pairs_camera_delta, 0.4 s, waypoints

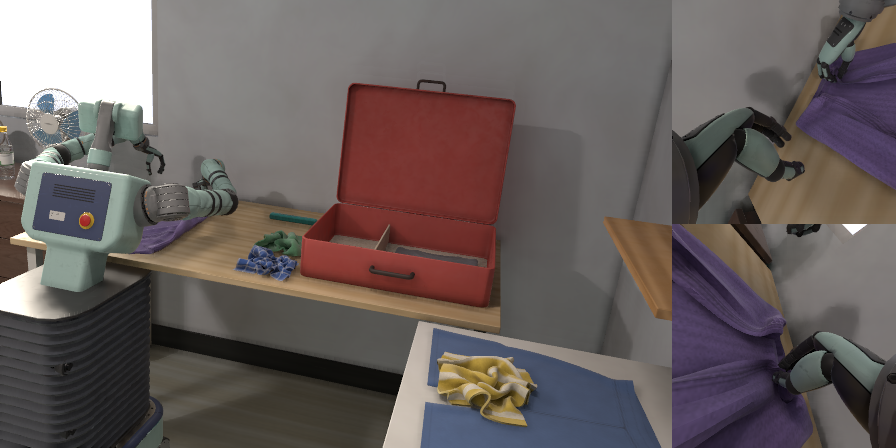R -530 -103 2509, -1 85 53, -49 -47 73, 0, tips 13 37 103, 15 48 105, 4 47 105. L -725 -210 2477, -8 95 31, -63 20 -75, 33, tips 13 -17 105, 18 -62 106, 3 -62 105. Base. Camera 748, 8 -95 -31

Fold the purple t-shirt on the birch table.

R: position x=+0 y=+0 z=+1 rotation rx=+0.0 ry=+0.0 rz=+0.1 grip=+6 thumb thumb_x=+0 thumb_y=-8 thumb_z=+2 index index_x=+2 index_y=+3 index_z=+1 middle middle_x=+0 middle_y=+3 middle_z=+1 | L: position x=+0 y=+0 z=+0 grip=-1 thumb thumb_x=+0 thumb_y=+0 thumb_z=+0 index index_x=+0 index_y=+0 index_z=+0 middle middle_x=+0 middle_y=+0 middle_z=+0
